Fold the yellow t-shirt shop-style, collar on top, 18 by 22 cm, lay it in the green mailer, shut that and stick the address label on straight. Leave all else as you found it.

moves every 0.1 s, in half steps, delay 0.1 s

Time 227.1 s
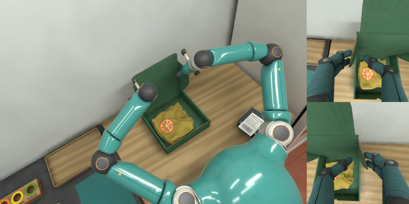C556 R506726439468582548582498557027t500478645i512521646m488524646e596697424 L454727403469582548586501552027t500522645i512479647m488477647e427703319

R495500508 L495500508 B495500500
R492500510m500496500 L495500510 B494500500
R491500512 L492500514 B492500500
R489500516 L489500516 B490500500
R488500519 L487498517 B489500500
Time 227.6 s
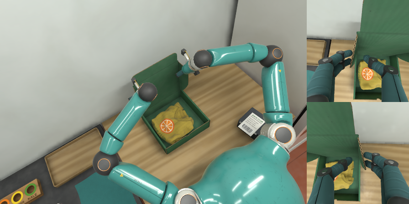C556 R506726439469582548582498557026t500478645i512521646m488521647e596698421 L454727404470582548586502552026t500522645i512479647m488479646e429703318

R485498518 L486498520m500502500 B488500500
R483500522 L486500523 B486500499
R484500524 L484500524 B485500499
R484498524 L485500525 B485500500
R483500526 L483500526 B484500500
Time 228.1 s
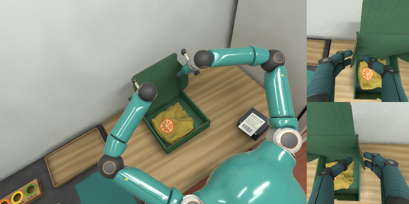C556 R506726439469582548582498557026t500478645i512521646m488521647e596699415 L454726404470582548586501552026t500522645i512479647m488479647e435704315

R482500528e487498498 L482500528 B484500500
R481498526m500499499 L483500526 B484500500
R481498526 L483500526 B484500500
R482500525m500499499 L482500525 B484500499
R482500525 L482500525m500501499 B485500499
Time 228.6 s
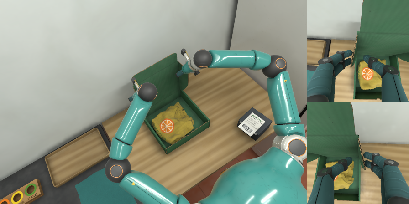C556 R507726439469582548582498556026t500478645i512521646m488521646e596699407 L454726404470582548586501551026t500522645i512479647m488479647e442705312

R484500524 L484500524 B486500500
R486500523 L486500523 B487500500
R486500520 L486502520 B487500500
R489500516 L489500516 B489500500
R490500515 L490500515 B490500500
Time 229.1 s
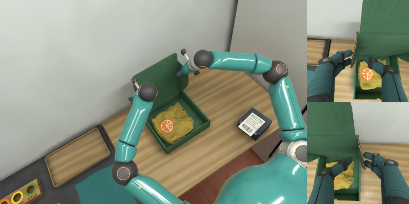C556 R507726439469582548582498557026t500478645i512521646m488521646e596700401 L454727403470582548586501551026t500522645i512479647m488480646e447706309

R490500515m500500501 L492500514 B492500499
R493500511 L493500511 B494500499
R495500508 L495500508m500501500 B496500500
hold
Rm500499499 L499500503
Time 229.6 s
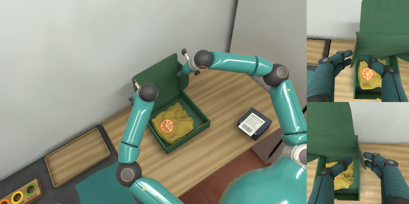C556 R507726439469582548583498556026t500478645i512521646m488522647e595700399 L454726403470582548586501551026t500522645i512479647m488479646e450706309

R498500501
hold
Lm500500501
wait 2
R500500500m500498499 Lm500501500
Rt500504500i500496500m500499499 Lt500495500i500505500m500507499
R500500500500502500500m500499500 L500500500500498500500m500502499
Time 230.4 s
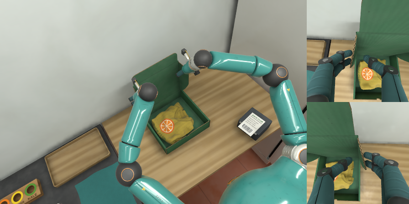C556 R507726439469582548583498556026t500478645i512521646m488522646e595700399 L454726404470582548586501551026t500522645i512479647m488479647e450706309

R498500501500504500500t500504500i500496500m500501500 L500500500500496500500t500495500i500505500
R497500499499506503500t500504500i500496500 L501500502502492499500t500495500i500506500
R496502500499508503500t500504500i500496500 L501500502502490499500t500495500i500501500
R496502500499510503500t500504500i500501500 L501500502503490501500t500495500
R496502500501508502500t500504500i500501500 L500500500503490501500t500495500
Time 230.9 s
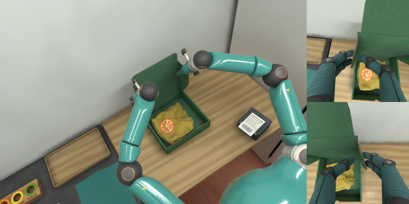C556 R506726439470582550585499552018t500485645i512517647m488523646e594700399 L454726404467582547583501557014t500513645i512484647m488480647e451706310

R497500499501506502500t500504500 L500500500t500495500
Rt500504500 L500500500500496500500t500495500
Rt500504500m500499500 Lt500499500i500502499
Rt500504500m500499500 Lt500496498i500506498m500504499
Rt500504500m500499500 Lt500492495i500510496m500509497
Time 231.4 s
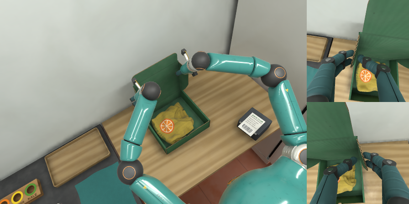C556 R506726439471581551587500549013t500491645i512519647m488524647e593700398 L454726404465581547580500560008t500507645i512484647m488480647e451705310

Rt500501499i500497499m500498499 Lt500487493i500513495m500512496
Rt500505497i500493498m500493498
Rt500510494i500489496m500489497 Li500511496m500509497
Rt500512494i500488496m500488497
Ri500490497
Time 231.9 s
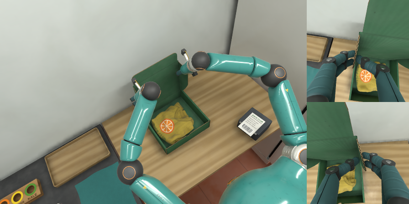C556 R506726439471581551587500549000t500499641i512514645m488518645e593700398 L454726404465581547580500560000t500502642i512488645m488485645e451705310

Rt500505498i500492498m500494499
R499500498i500491497m500494498 L502500499502500499500
R500502496501502502500t500507497m500493498 L505502497503500501500
R504504491505502504500t500508496i500490496m500492497 L506504491505500501500
R511506484508500505500 L511506484508500505500
